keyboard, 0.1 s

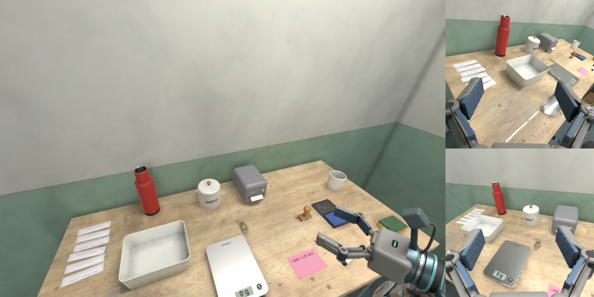R 235 354 264, -69 14 71, 72 5 69, 96. L -504 429 67, 42 18 89, 90 -22 -39, 96. Base. Camera 1629, 0 52 86, 100 0 0

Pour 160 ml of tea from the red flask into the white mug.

L> d7 f2 w24
